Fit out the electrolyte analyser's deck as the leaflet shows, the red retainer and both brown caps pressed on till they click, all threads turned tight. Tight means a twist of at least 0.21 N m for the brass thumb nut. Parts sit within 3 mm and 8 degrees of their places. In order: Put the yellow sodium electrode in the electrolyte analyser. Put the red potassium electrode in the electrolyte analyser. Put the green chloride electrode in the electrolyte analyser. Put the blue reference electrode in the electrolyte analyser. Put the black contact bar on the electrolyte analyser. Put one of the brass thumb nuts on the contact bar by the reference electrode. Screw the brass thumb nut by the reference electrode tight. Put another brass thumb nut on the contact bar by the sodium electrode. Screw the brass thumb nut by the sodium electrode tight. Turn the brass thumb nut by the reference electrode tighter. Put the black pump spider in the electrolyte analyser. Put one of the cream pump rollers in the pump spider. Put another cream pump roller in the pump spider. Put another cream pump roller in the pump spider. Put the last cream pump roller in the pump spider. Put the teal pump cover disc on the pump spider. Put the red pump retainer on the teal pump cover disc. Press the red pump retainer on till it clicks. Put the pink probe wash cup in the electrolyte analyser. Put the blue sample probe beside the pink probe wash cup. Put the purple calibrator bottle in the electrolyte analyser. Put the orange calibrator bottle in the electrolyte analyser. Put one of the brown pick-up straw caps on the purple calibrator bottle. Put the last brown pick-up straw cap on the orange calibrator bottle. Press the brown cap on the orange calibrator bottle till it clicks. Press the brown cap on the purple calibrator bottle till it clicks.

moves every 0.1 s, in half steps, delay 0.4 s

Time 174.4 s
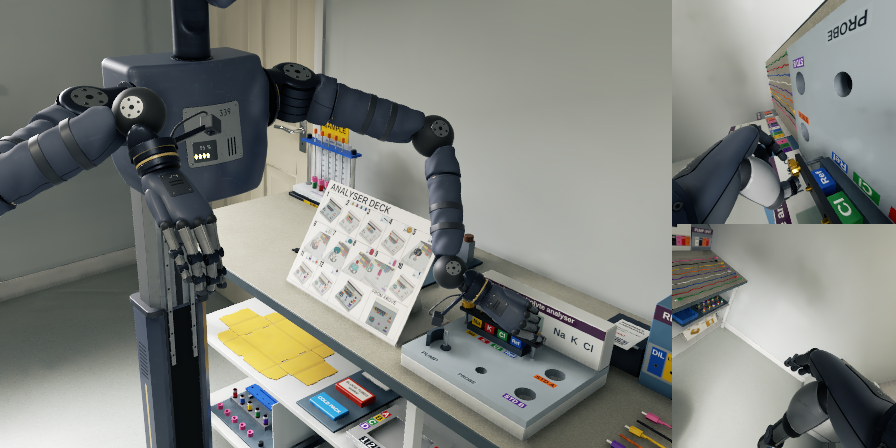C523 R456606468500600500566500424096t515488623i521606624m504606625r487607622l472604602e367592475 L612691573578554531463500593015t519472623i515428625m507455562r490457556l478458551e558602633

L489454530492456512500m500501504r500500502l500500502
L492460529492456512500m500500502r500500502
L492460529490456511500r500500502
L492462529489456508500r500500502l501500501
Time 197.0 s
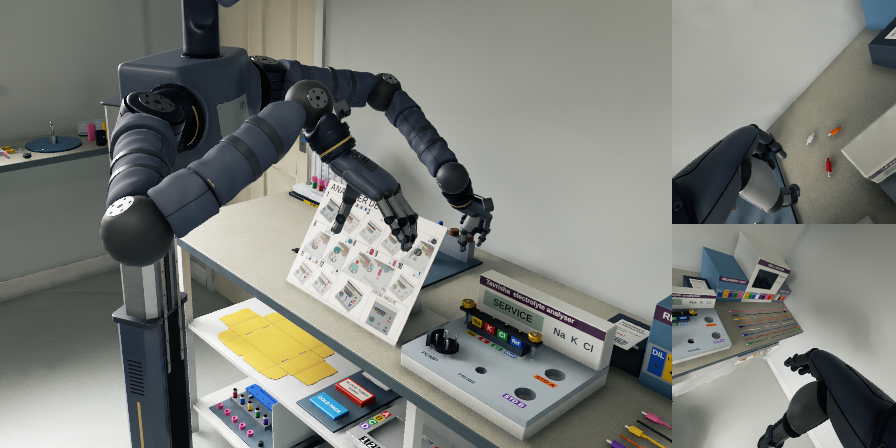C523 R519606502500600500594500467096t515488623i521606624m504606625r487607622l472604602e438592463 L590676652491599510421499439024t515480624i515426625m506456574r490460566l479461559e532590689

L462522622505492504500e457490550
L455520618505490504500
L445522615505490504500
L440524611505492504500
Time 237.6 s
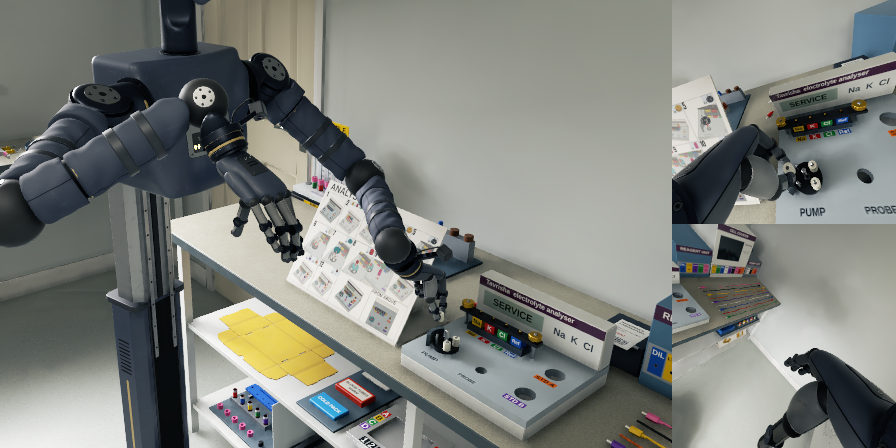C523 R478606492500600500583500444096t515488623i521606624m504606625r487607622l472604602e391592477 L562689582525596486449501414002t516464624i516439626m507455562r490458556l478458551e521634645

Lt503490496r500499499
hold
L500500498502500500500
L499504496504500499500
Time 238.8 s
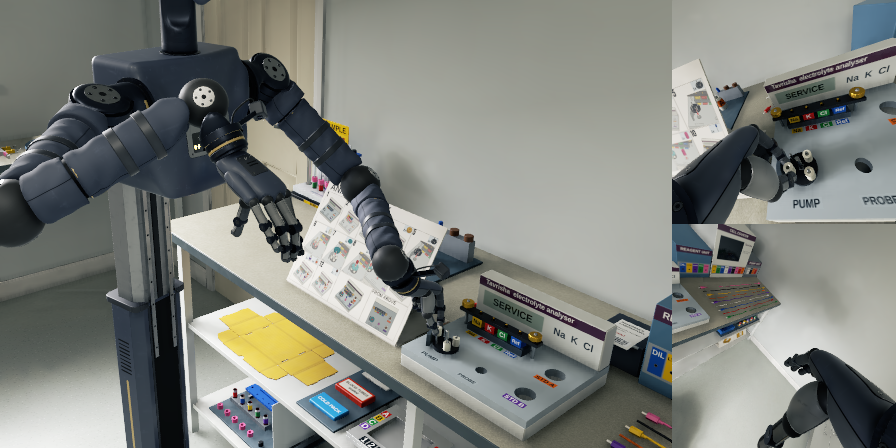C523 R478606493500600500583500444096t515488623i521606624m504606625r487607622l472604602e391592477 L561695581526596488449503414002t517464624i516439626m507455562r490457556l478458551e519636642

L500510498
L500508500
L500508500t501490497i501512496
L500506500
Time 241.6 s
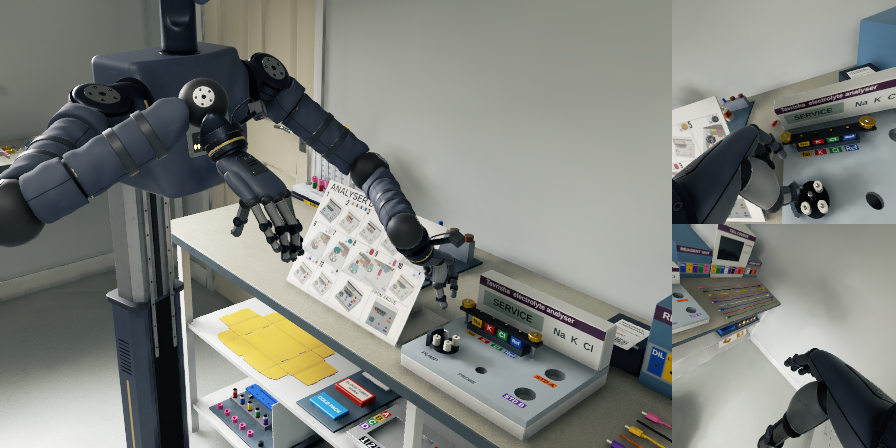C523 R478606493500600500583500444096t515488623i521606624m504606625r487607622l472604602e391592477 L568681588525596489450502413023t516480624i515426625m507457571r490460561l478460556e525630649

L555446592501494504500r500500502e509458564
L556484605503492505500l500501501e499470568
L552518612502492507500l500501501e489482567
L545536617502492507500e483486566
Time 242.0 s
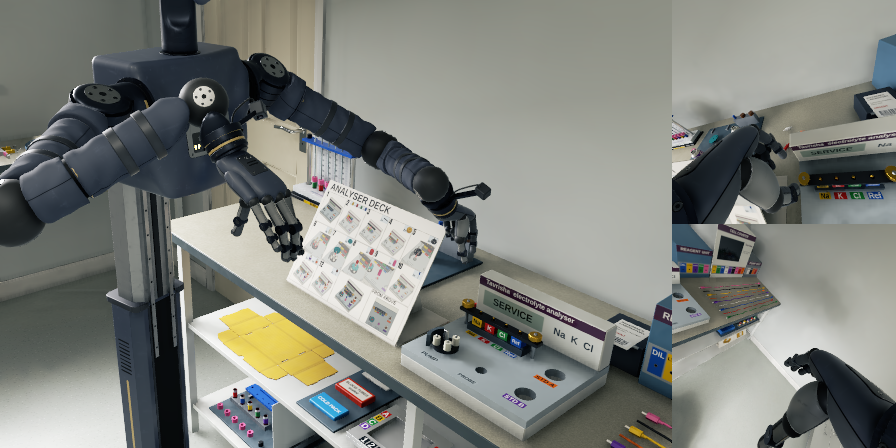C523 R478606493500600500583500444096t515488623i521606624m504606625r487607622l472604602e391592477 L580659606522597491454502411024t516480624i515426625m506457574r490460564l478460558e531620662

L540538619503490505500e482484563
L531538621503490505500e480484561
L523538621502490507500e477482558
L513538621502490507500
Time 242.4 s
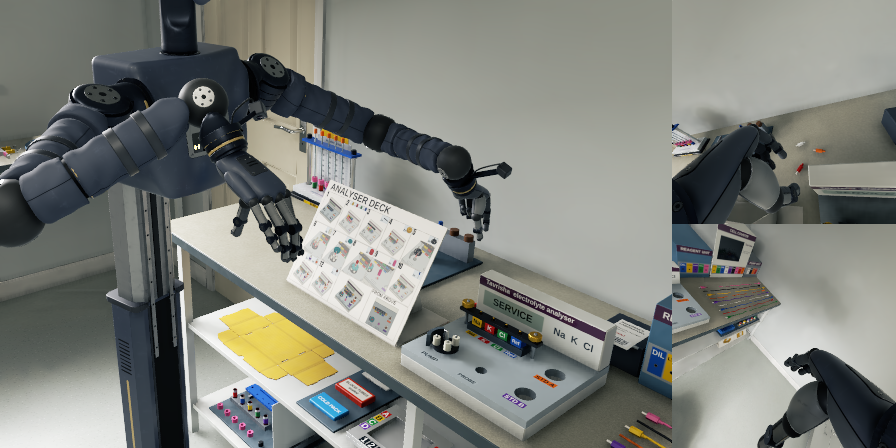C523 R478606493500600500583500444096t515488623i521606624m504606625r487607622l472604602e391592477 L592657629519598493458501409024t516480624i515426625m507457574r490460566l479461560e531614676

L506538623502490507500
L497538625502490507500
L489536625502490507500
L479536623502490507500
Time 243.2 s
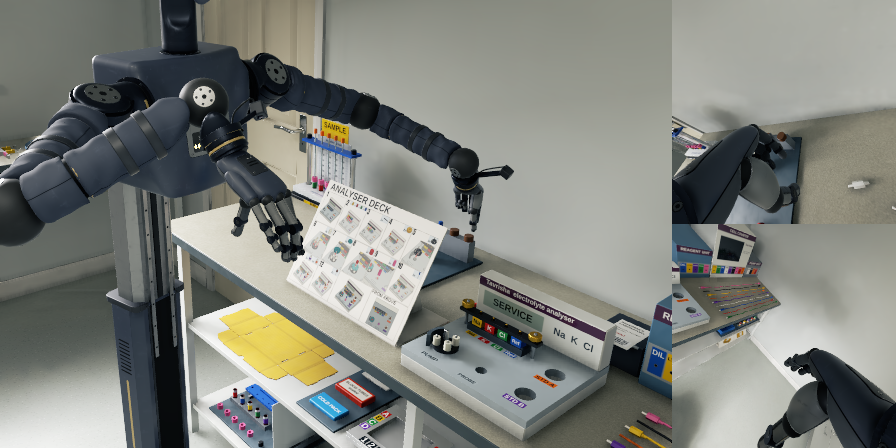C523 R478606493500600500583500444096t515488623i521606624m504606625r487607622l472604602e391592477 L597673678510599498471501404024t516480624i515426625m507457574r490460566l479461560e521606700

L447534612501492504500
L441536609501494504500
L439542604501494504500
L448562584501496504500
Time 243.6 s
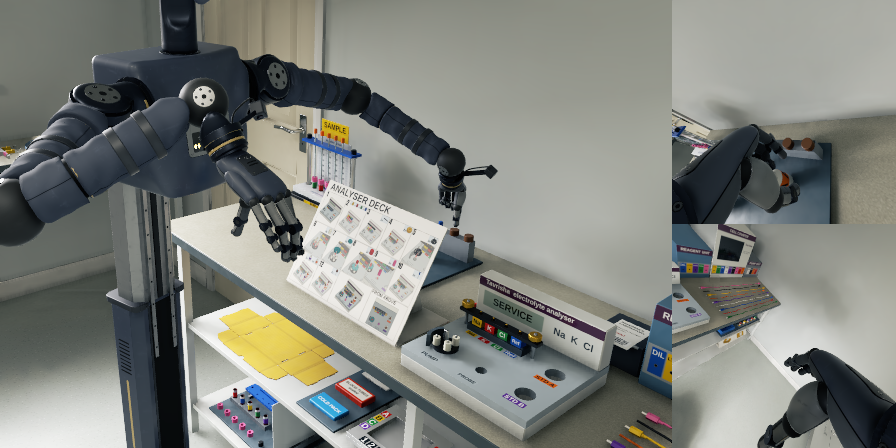C523 R478606493500600500583500444096t515488623i521606624m504606625r487607622l472604602e391592477 L590680704505600499477500403024t516480624i515426625m507457574r490460566l479461560e515599710

L459580564
L471582542501498502500e501550488
L479568528
L490546514
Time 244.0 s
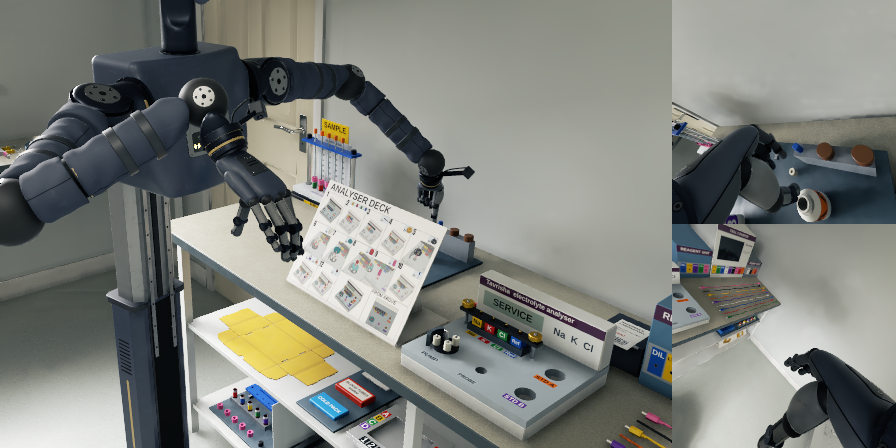C523 R478606493500600500583500444096t515488623i521606624m504606625r487607622l472604602e391592477 L576690730502600500483500402024t516480624i515426625m507457574r490460566l479461560e510590716

L492528506
L496512501
hold
hold
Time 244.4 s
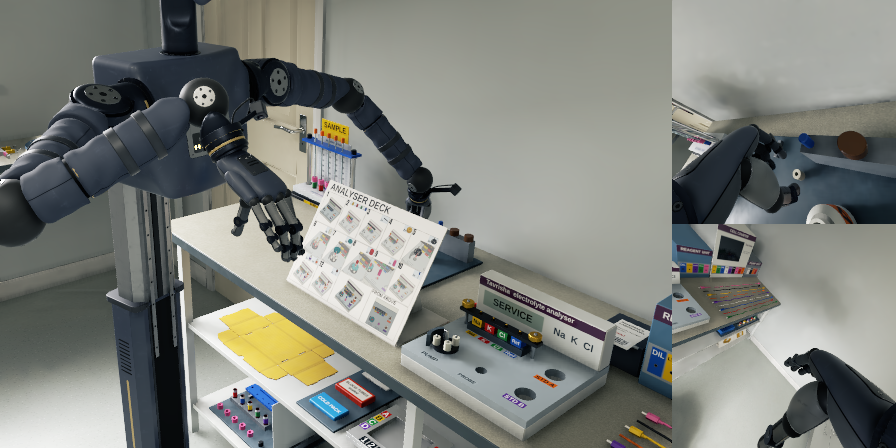C523 R478606493500600500583500444096t515488623i521606624m504606625r487607622l472604602e391592477 L571705737500600500484500401024t516480624i515426625m507457574r490460566l479461560e510599714

hold
L502508500t500495500i500504500
L502516499498498501500
L502522499i499504500
L500522500500500500500t499497500i499504500
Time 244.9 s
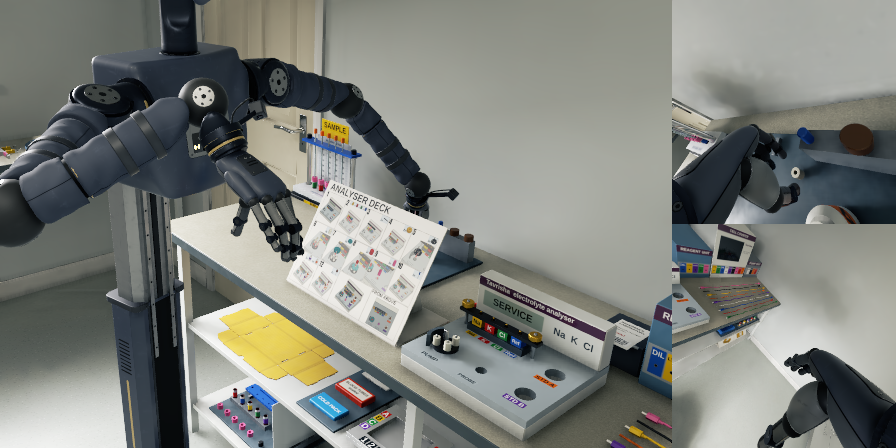C523 R478606493500600500583500444096t515488623i521606624m504606625r487607622l472604602e391592477 L570708738500600500484501401024t516480624i515426625m507457574r490460566l479461560e510602713

L500518500t500497500i500504500
L500510500t499497500i500505500
L500506500t500496500i500505500
Lt500496500i500505500
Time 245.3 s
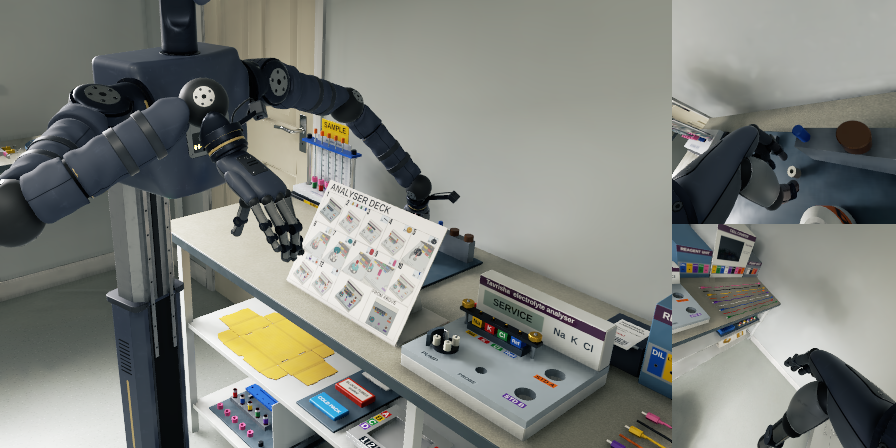C523 R478606493500600500583500444096t515488623i521606624m504606625r487607622l472604602e391592477 L570711738500600499485499401018t516476624i515429625m507457574r490460566l479461560e510606711

Lt500496500i500505500
L500498500t500496500i501505500
Lt500496500i501505500
Lt500496500i501505500
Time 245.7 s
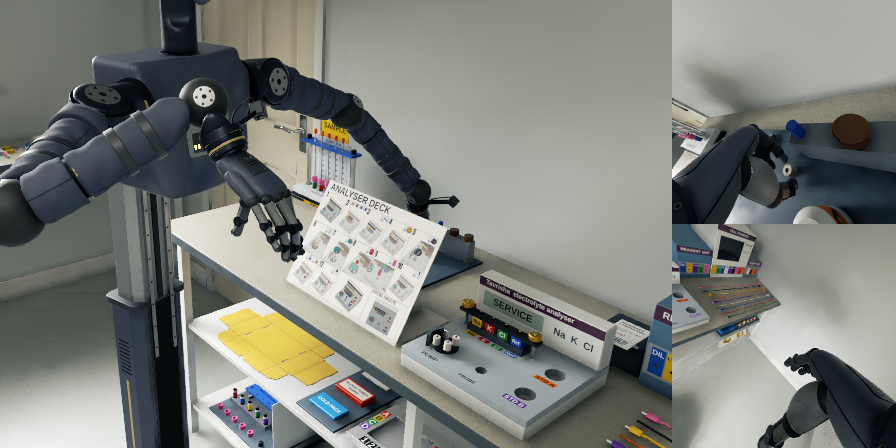C523 R478606493500600500583500444096t515488623i521606624m504606625r487607622l472604602e391592477 L570714738500600500484500401012t515472624i515434625m507457574r490460566l479461560e510609710

Lt500498499i500503499
Lt501494498i501507497m500500499r500500499l500500498
L500498500t501490497i501510496m500500497r500500497l501500497
L500486500t501489497
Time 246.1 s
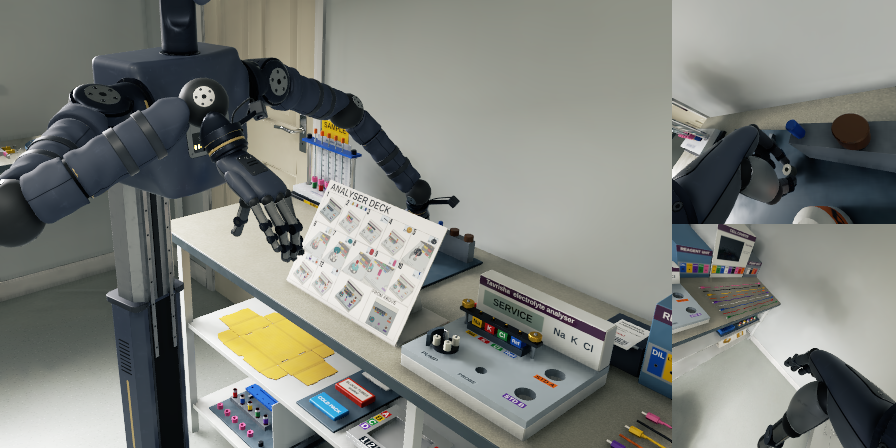C523 R478606493500600500583500444096t515488623i521606624m504606625r487607622l472604602e391592477 L570714738500600500484500401005t515468624i516440626m507457574r490460566l479461560e510609710

L500472498t501488497m500500497r500500497l501499497
L509450490500502500500i502510497m500500497r500500497
L518432478500504500500m500500497l501500498
L531414458500506500500t502490497m500500497r500500497l500500498
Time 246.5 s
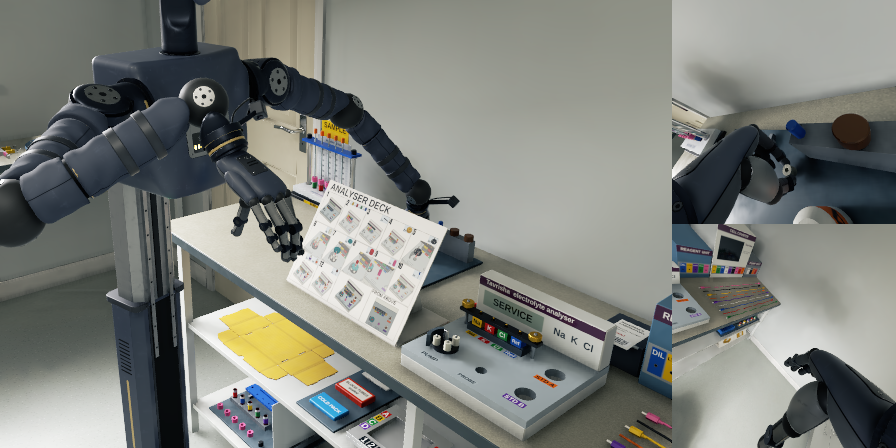C523 R478606493500600500583500444096t515488623i521606624m504606625r487607622l472604602e391592477 L570714738500600500484500401003t515468624i516442625m507457574r490460565l478461559e510608710

L544410441500508500500
L558430420500514500500m500500497r500499497l500500498
L567456399500520500500
L568472387500524502500m500500497r500499498l500499498
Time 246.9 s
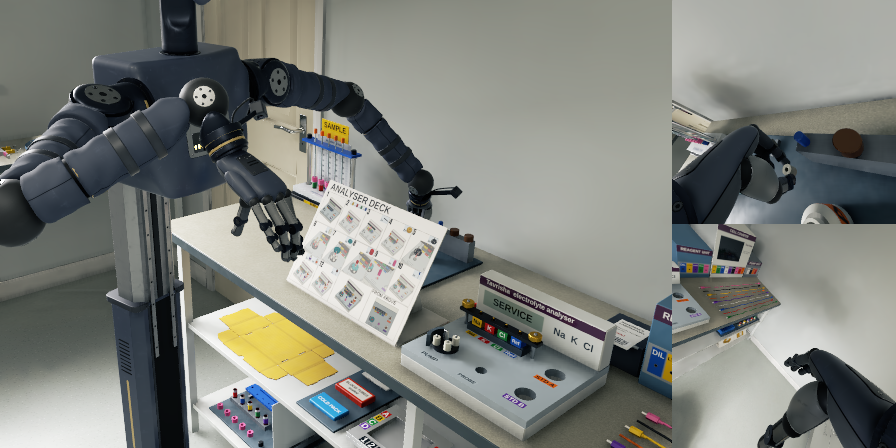C523 R478606493500600500583500444096t515488623i521606624m504606625r487607622l472604602e391592477 L572706737500600500483500401002t515466624i516441625m507457570r490460561l479460555e510600713

L565478382500524500500
L557478380500526500500
L550474376500530500500m500499498r499499499l500499499
L540472374500532498500
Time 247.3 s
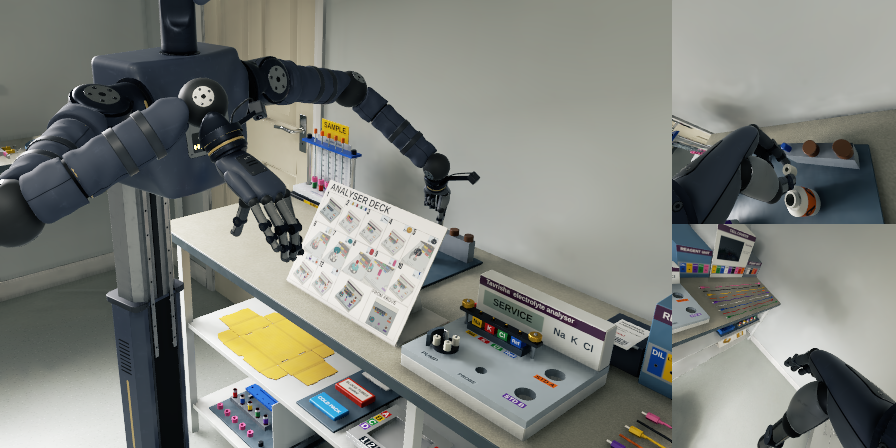C523 R478606493500600500583500444096t515488623i521606624m504606625r487607622l472604602e391592477 L584689720500600500473500404003t515467624i516442625m507456566r490459558l479460553e512596713

L532474374499532498500e527518459
L522474372498534500500r500498499
L515472370500534500500
L502474369500534500500
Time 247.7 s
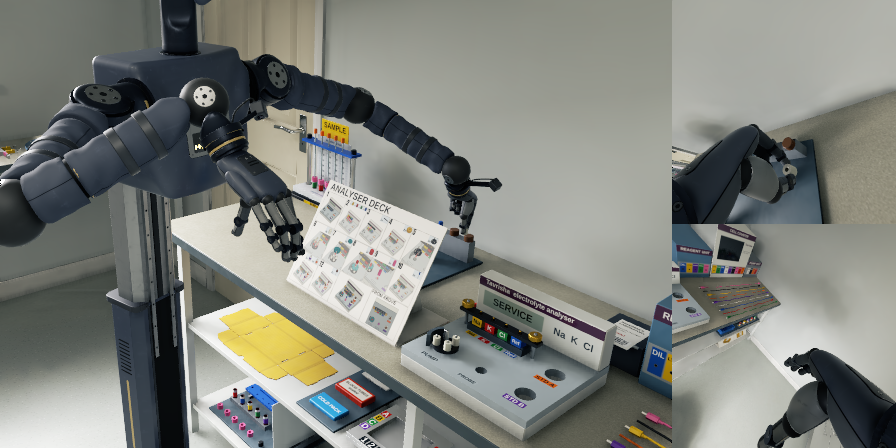C523 R478606493500600500583500444096t515488623i521606624m504606625r487607622l472604602e391592477 L596684694499600501455500411003t515467624i516442625m507456564r490459557l478459551e518604705

L494472369500536500500
L483472370500536500500
L473472371499534498500e518510463
L462478375499532498500e516512461
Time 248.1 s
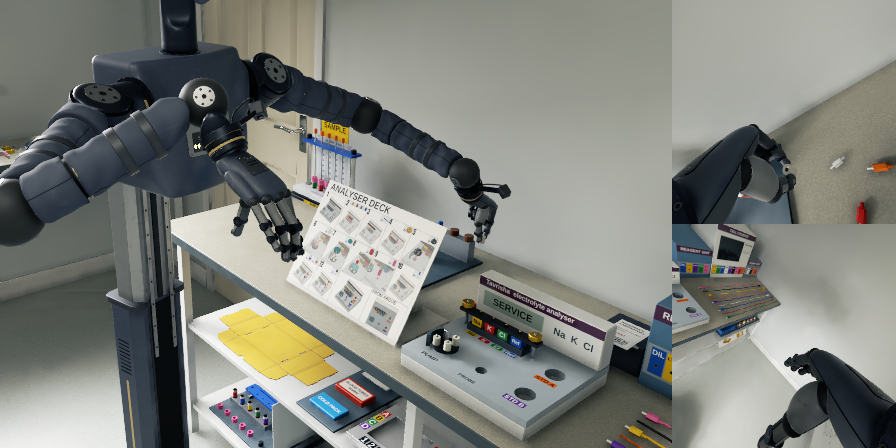C523 R478606493500600500583500444096t515488623i521606624m504606625r487607622l472604602e391592477 L601678667500600501434500425003t515467624i516442625m507455562r490457556l478459551e523608696

L455488377500530500500t503489497e513516456
L449512382500528502500e508526452
L444532387500526500500e505532448
L437546391500524500500
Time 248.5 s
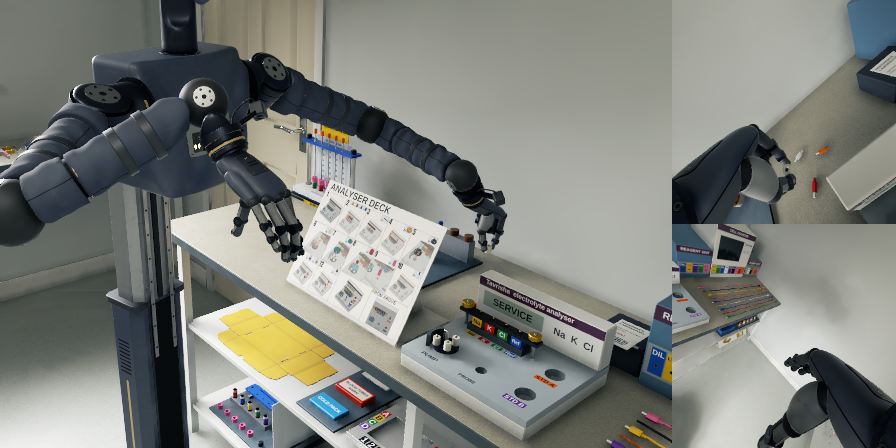C523 R478606493500600500583500444096t515488623i521606624m504606625r487607622l472604602e391592477 L598672639501600501417501444003t515467624i516442625m507455562r490457556l478459551e527612687

L434548395498522500500
L431554404498520500500
L435554415500516500500
L446552435500512500500e489530452
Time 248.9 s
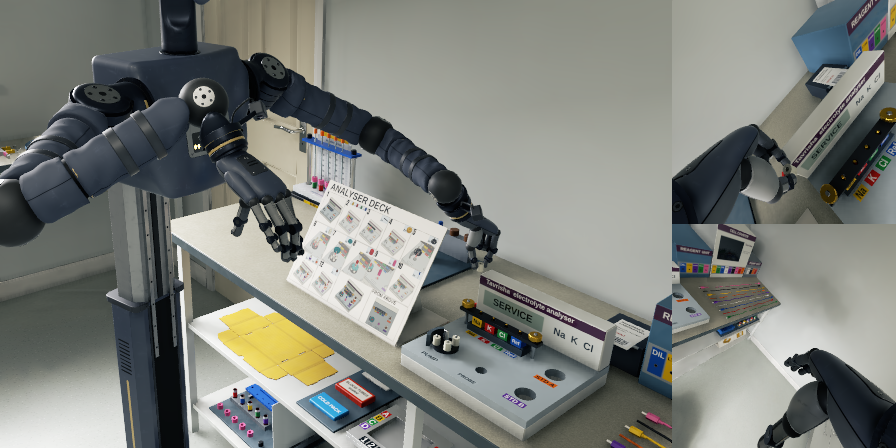C523 R478606493500600500583500444096t515488623i521606624m504606625r487607622l472604602e391592477 L588674614501600501407501463003t516467624i516441625m507455562r490457556l478459551e529617677

L460546453500508500500
L480536474
L490526491
L498512500
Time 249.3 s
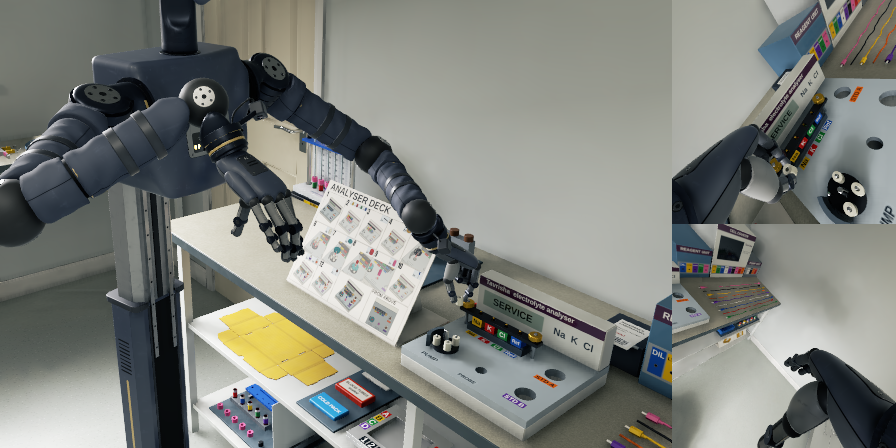C523 R478606493500600500583500444096t515488623i521606624m504606625r487607622l472604602e391592477 L574685593501600500403501476003t516467624i516441625m507455562r490457556l478459551e527626665

hold
hold
L500500500
hold
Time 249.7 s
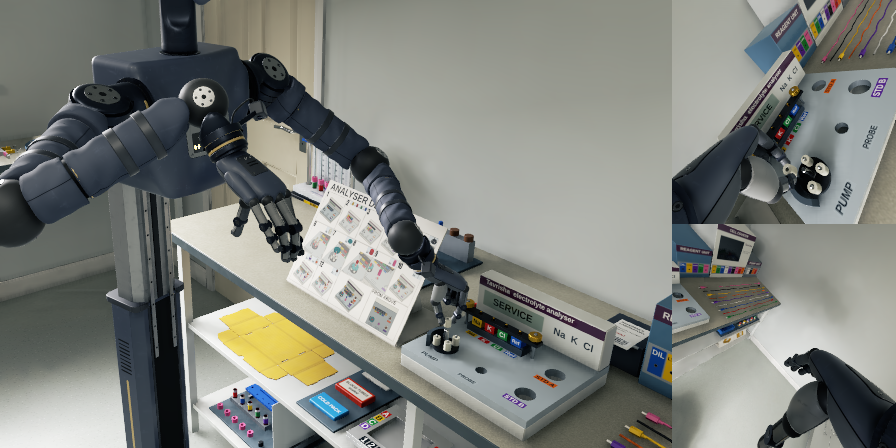C523 R478606493500600500583500444096t515488623i521606624m504606625r487607622l472604602e391592477 L568693586501600501402502480003t516467624i516441625m507455562r490457556l478459551e525630659

L500502502
L499504504500500498500
L499508504
L498510501
L498512500
L500512500
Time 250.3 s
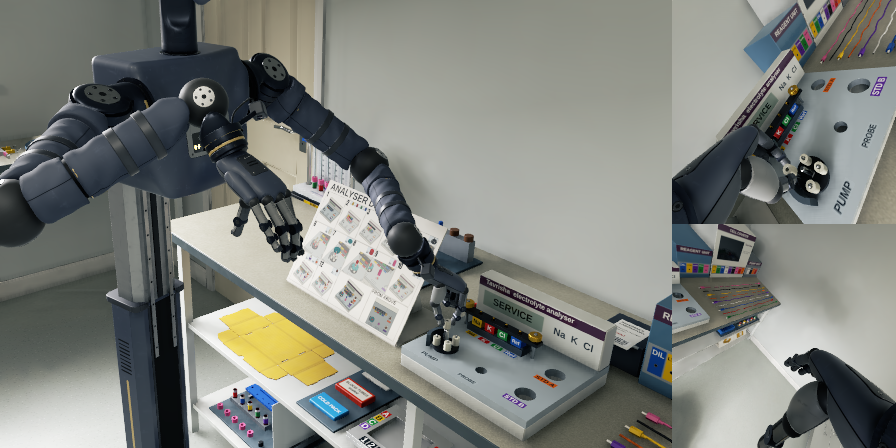C523 R478606493500600500583500444096t515488623i521606624m504606625r487607622l472604602e391592477 L568693586501600500402501480003t516467624i516441625m507455562r490457556l478459551e525630659

L500512500
L500510500
L500510500
L500512502
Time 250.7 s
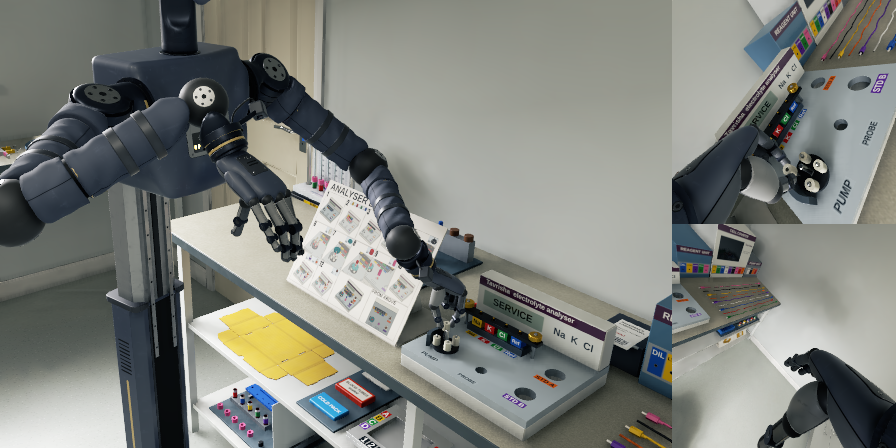C523 R478606493500600500583500444096t515488623i521606624m504606625r487607622l472604602e391592477 L568695587502600500402502480003t516467624i516441625m507455562r490457556l478459551e524631659

L500512502
L500510500
L500508500
L500506500
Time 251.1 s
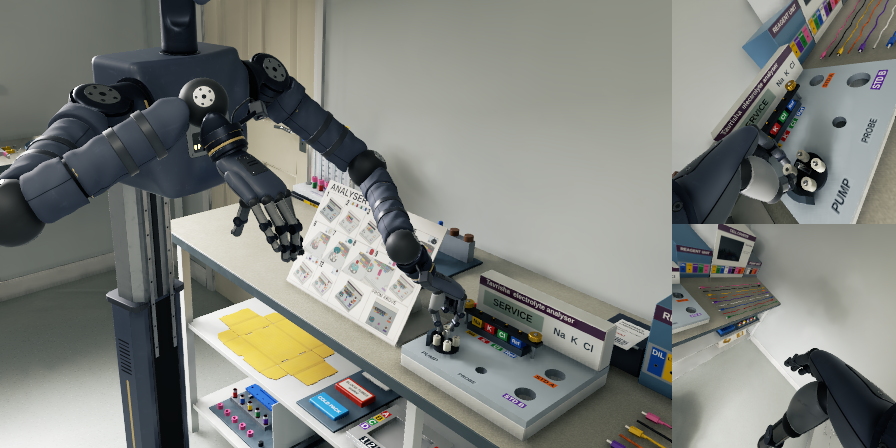C523 R478606493500600500583500444096t515488623i521606624m504606625r487607622l472604602e391592477 L568698587502600501402502480003t516467624i516441625m507455562r490457556l478459551e523632658

hold
hold
Lt501491497i501509497
L500498500t500496499i500504499
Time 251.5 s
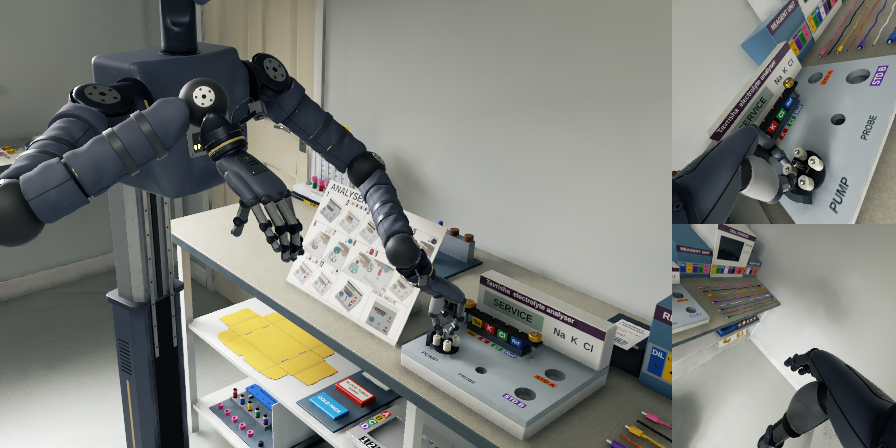C523 R478606493500600500583500444096t515488623i521606624m504606625r487607622l472604602e391592477 L568700587502600501402502480003t516467624i516441625m507455562r490457556l478459551e523632658

Lt500501500i500499500
L500496500t500502500i500498500
L500492500t500503500i500497500
L500484500t501504500i500496500
L500472500m500500501r500501501l500500501
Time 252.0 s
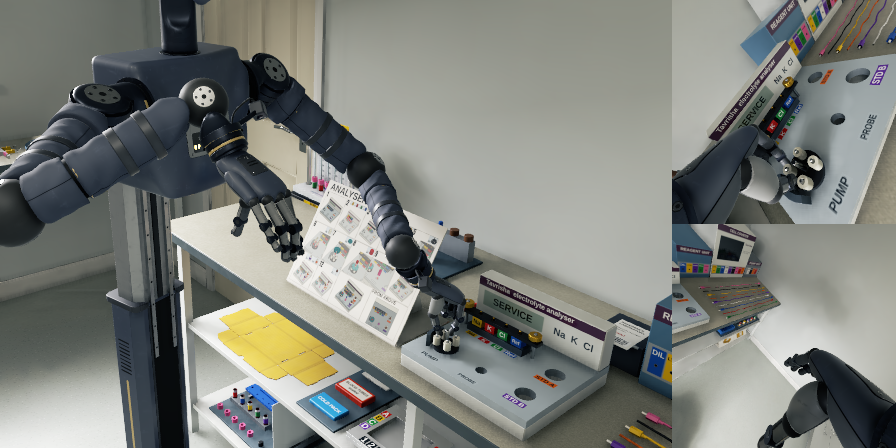C523 R478606493500600500583500444096t515488623i521606624m504606625r487607622l472604602e391592477 L568700587502600501402502480004t516467624i516441626m507455562r490457556l478459551e523633658

L500462502t500501500m500501506r500502504l500501504
L500464502t499500500i499498500m500501508r500501503l500501503e513484507
L500472500m500501507r500502506l501502505
L500484500m500501504r500501504l501500503
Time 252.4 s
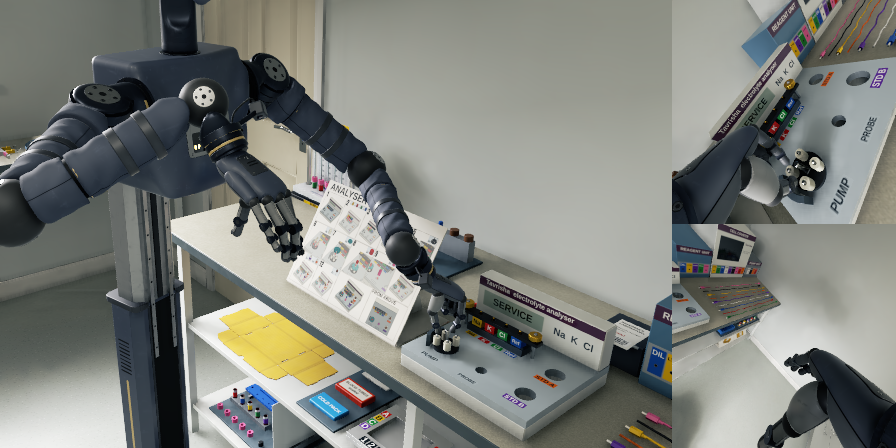C523 R478606493500600500583500444096t515488623i521606624m504606625r487607622l472604602e391592477 L568698587502600501402502480010t516471624i516437626m507455562r490457556l478459551e523632658

Lm499501503r500500504l500500503
Lm499500502r500500502l500500502
Lm500499502r500500502
Lr500500502
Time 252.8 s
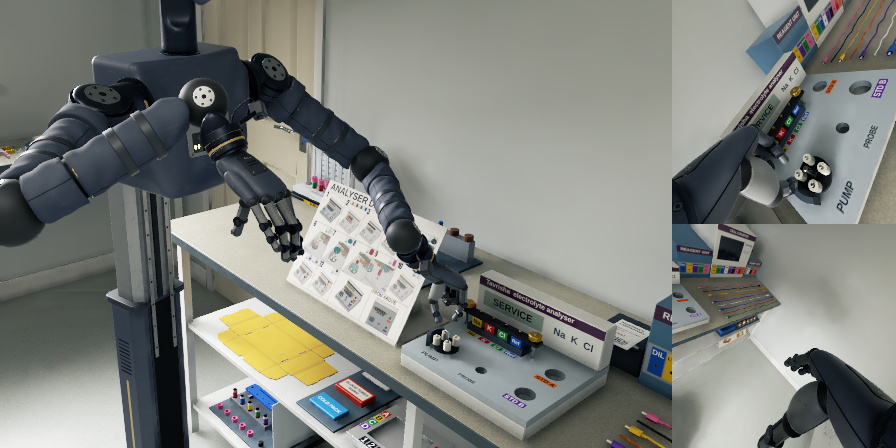C523 R478606493500600500583500444096t515488623i521606624m504606625r487607622l472604602e391592477 L568691587502600500402502480011t516472624i515434626m507457570r490459561l478460556e525629660

Lt499504501i500494501m500500505r500500502l501500501
Lt499516502i500481502m499496522
Lt499530501i502470501m497475543r500501501
Lt500534498i506470498m497447545l500501501
Lt501525496i506479496m499443527
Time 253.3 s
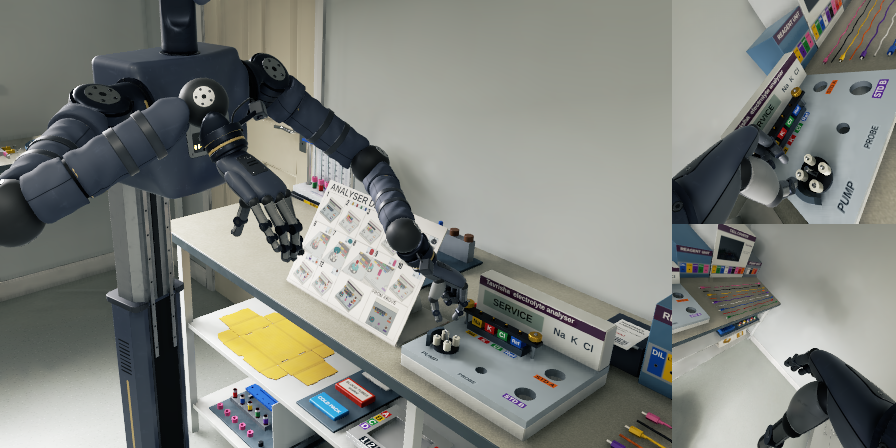C523 R478606493500600500583500444096t515488623i521606624m504606625r487607622l472604602e391592477 L568691587502600501402502480011t515472624i515434626m507457573r490459565l478460558e525629660

Li506490497m503464507
Lm503483500
hold
L502498500t500493502i501501500m501505501
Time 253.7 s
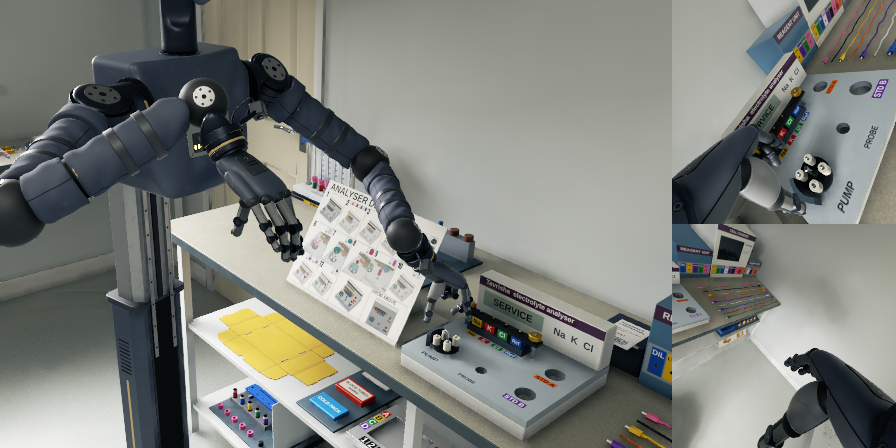C523 R478606493500600500583500444096t515488623i521606624m504606625r487607622l472604602e391592477 L568691587502600501402502480078t515504625i519401626m503421623r490460566l479461559e525629660

L506484510500498500500t500490502i501502500m500507500
L513464522500496500500i501501499m500504499
L521444538500492500500m500504499
L527428554500490500500
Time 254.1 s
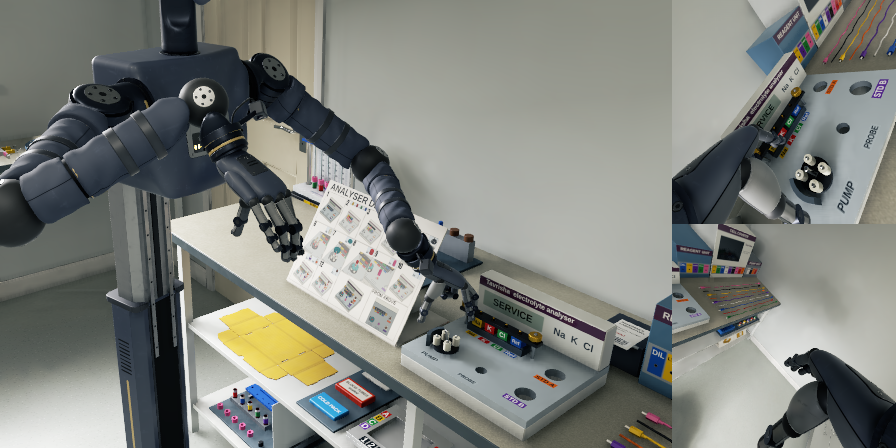C523 R478606493500600500583500444096t515488623i521606624m504606625r487607622l472604602e391592477 L568691587502600501402502480096t515512623i523399626m506394625r490460566l479461560e525629660

L531414566500486500500i500496498
L533404574500484500500t500499500i500493498e515450553
L534400579500482500500t500494501i500495499m500503501r500500498l500499499e515444553
L533400581500480500500t500500499i500497498m500501500r500499500l500499500
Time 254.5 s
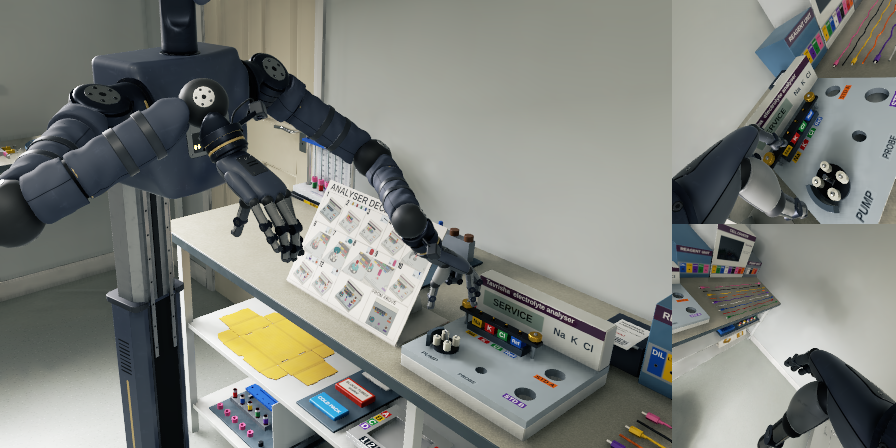C523 R478606493500600500583500444096t515488623i521606624m504606625r487607622l472604602e391592477 L571682593502600501403502476083t515502625i524405627m506402625r490460566l479461560e527626664

L532406585501476502500t500501500
L530414592501474502500i500501499m500499500r500500501
L530434602500470500500i500501500
L528462610500466500500i500503500
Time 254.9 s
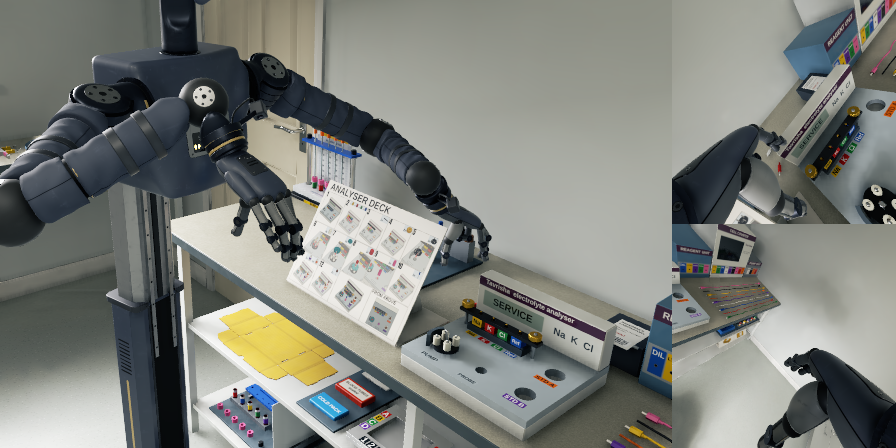C523 R478606493500600500583500444096t515488623i521606624m504606625r487607622l472604602e391592477 L578662609503600501407503464081t515499625i524401626m506405625r490460565l478461559e529616676

L524502617500462502500e480468555
L519534620500460500500
L513552621500458500500
L507556619500458500500
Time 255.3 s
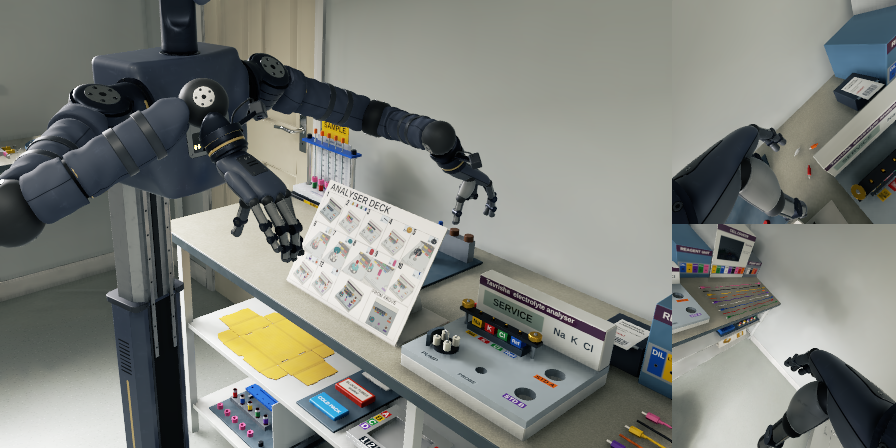C523 R478606493500600500583500444096t515488623i521606624m504606625r487607622l472604602e391592477 L585646629502600501416502446083t515501625i523402626m506405625r490460566l478460560e529607687

L501554620502458500500
L492554620502456500500
L486554620500454500500
L480554619500454500500
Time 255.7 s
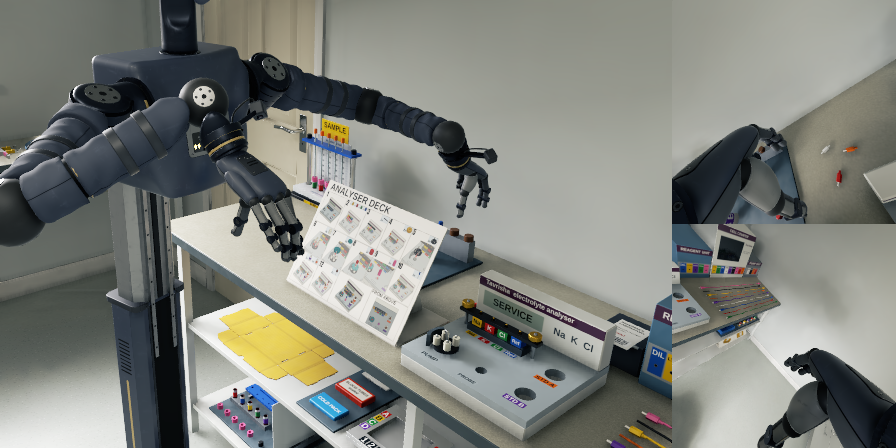C523 R478606493500600500583500444096t515488623i521606624m504606625r487607622l472604602e391592477 L588651651501600501433501426082t515501625i523405625m506405625r490460566l478460560e524602698

L472554617500456500500
L467554615500456500500
L459552613500458500500
L454552610500458500500
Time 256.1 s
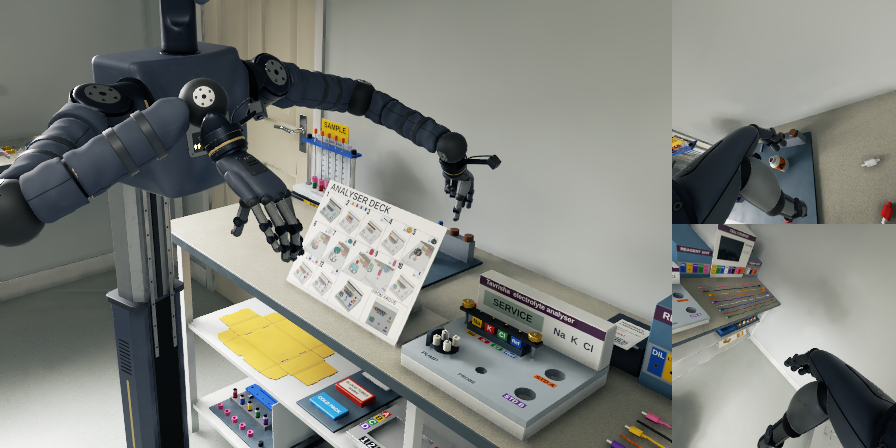C523 R478606493500600500583500444096t515488623i521606624m504606625r487607622l472604602e391592477 L586665680500600501464501407082t515501625i523405625m506405625r490460566l478460560e518599706

L448552608500460500500
L444550607500462500500
L438550606500464500500
L433550603500464500500
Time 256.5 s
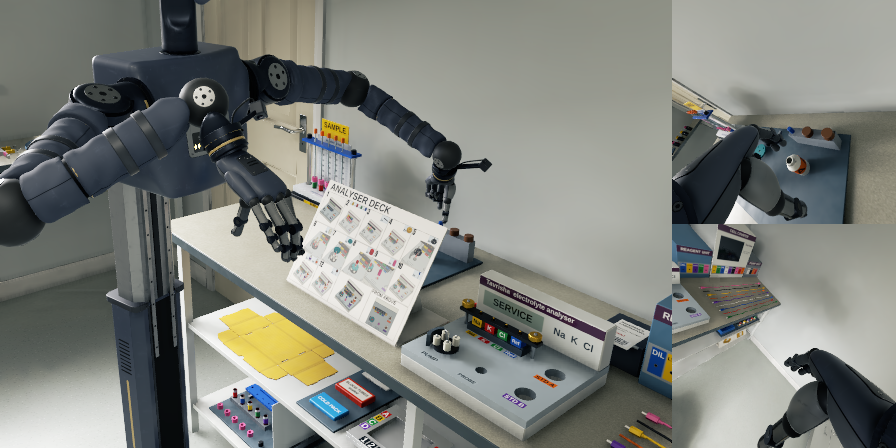C523 R478606493500600500583500444096t515488623i521606624m504606625r487607622l472604602e391592477 L579676705500600501495501400082t515501625i523405625m506405625r490460566l478460560e513594712

L427548599500466500500
L424548594500470500500
L424548588500474500500
L428548581500478500500
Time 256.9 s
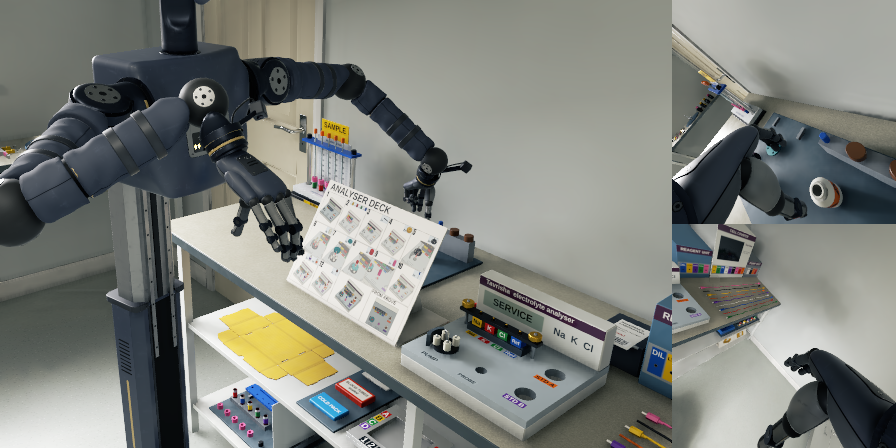C523 R478606493500600500583500444096t515488623i521606624m504606625r487607622l472604602e391592477 L566688728500600500523500403082t515501625i523405625m506405625r490460566l478460560e511590715

L441548563500484502500
L456546544500488502500
L473536526
L486526513502498500500
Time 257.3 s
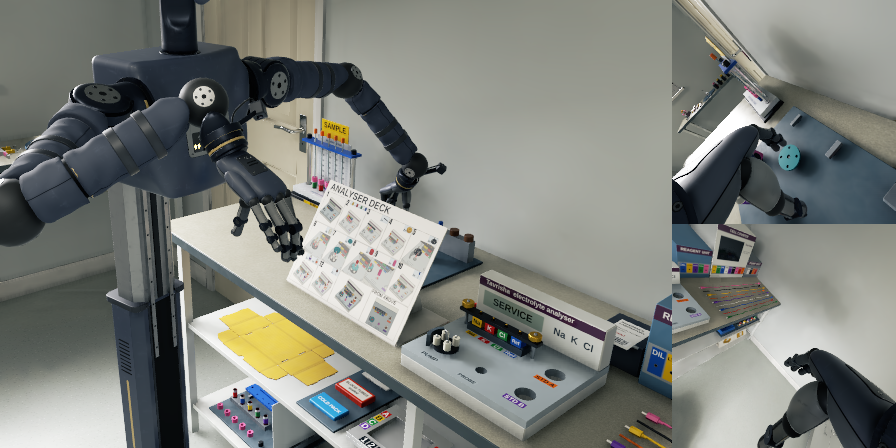C523 R478606493500600500583500444096t515488623i521606624m504606625r487607622l472604602e391592477 L552697745501600500542500409082t515501625i523405625m506405625r490460566l478460560e509590717

L495514503
hold
hold
L500508500500498500500t500499500i500503500m500503500e506506493
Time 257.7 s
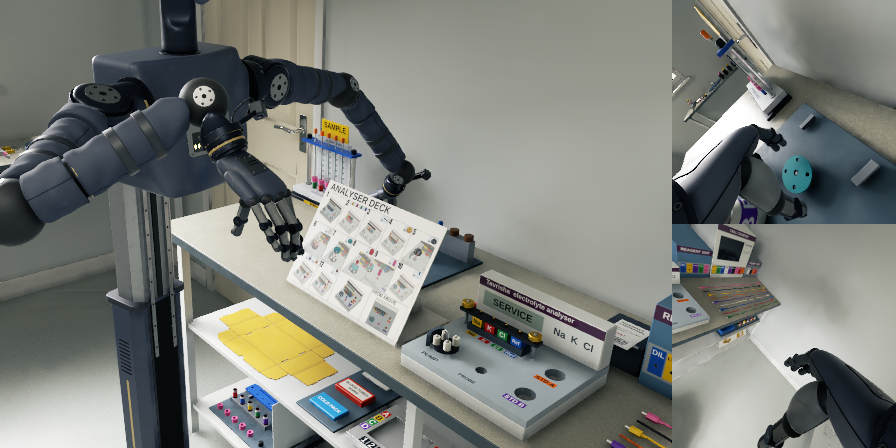C523 R478606493500600500583500444096t515488623i521606624m504606625r487607622l472604602e391592477 L543706756500600499550499414082t515501625i523405625m506405625r490460566l478460560e507596717

L500516500t500497499i500505500m500505500e504518493
L500522498i500505500m500505500e500524492
L498520500t499497500i500504500m500504500
L500516500t500498500i500501500m500502500
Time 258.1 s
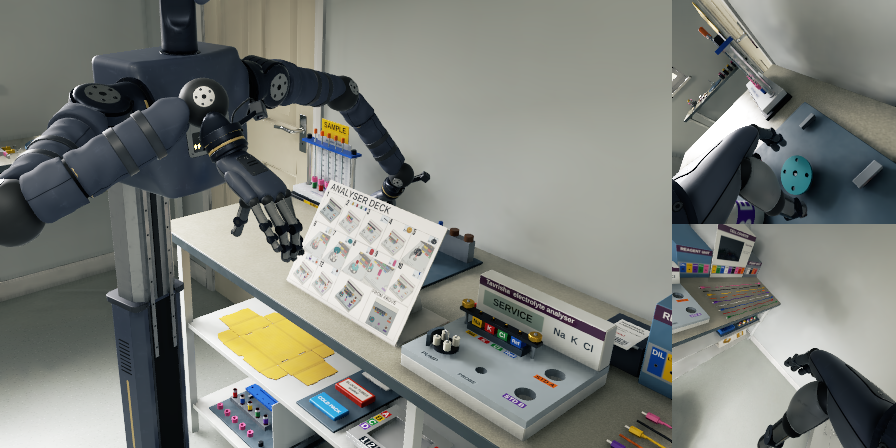C523 R478606493500600500583500444096t515488623i521606624m504606625r487607622l472604602e391592477 L542708756500600500550500414082t515501625i523405625m506405625r490460566l478460560e506598717

L500512502t500492501i500504500m500504500r500500498l501500499
L500506500t500497500i500501500m500501500r500500499l501501500
Lt500492500i500504500m500504500r500500498l500500499
Lt500502500i500499500m500499500r500500501l500500501
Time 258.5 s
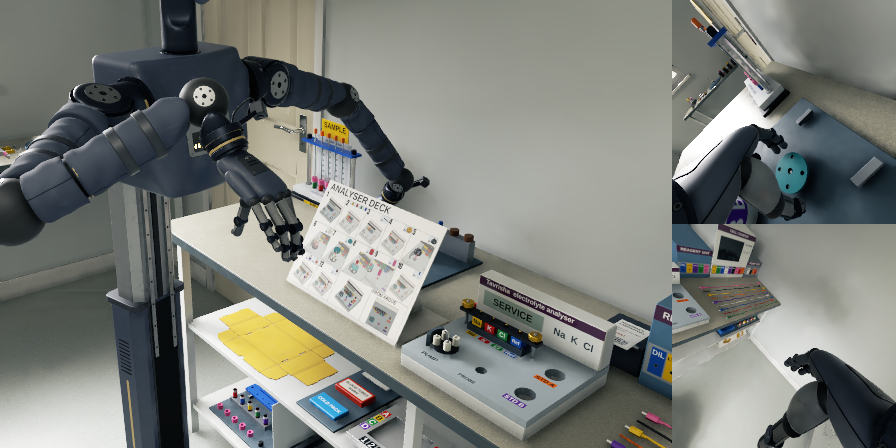C523 R478606493500600500583500444096t515488623i521606624m504606625r487607622l472604602e391592477 L542712756500600500551500414072t515498624i523411625m506410625r490460566l478460560e507603715

Lt500503500
Lt500498500i500504500m500504500
Lt500497500
Lm500505500
Lt500497500i500505500m500505500
